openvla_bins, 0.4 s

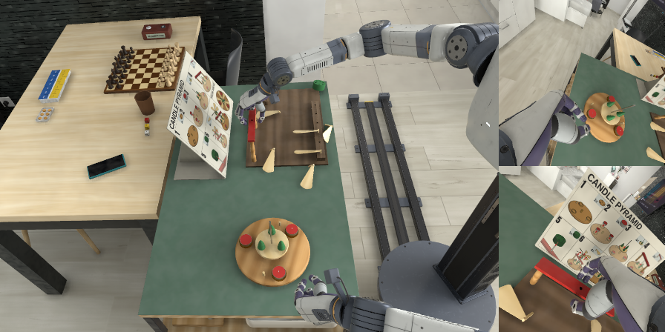R 10 -165 1385, 9 64 77, -100 3 9, 39, tips 15 20 124, 24 74 125, 6 74 125, -10 40 65, -21 39 59. L 141 277 917, 5 -27 96, 83 -53 -19, 0, tips 15 -37 124, 16 -57 126, 6 -44 74, -10 -40 66, -22 -39 59. Base. Camera 1084, -9 -64 -77

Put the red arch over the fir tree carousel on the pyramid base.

128 128 128 128 128 128 77 128 131 129 128 123 128 128 123 128 128 128 129 128 128 129 128 128 128 128 128 128 0 128 128 128 128 128 128 128 128 128 128 128 128 128 128 128 128 128 128
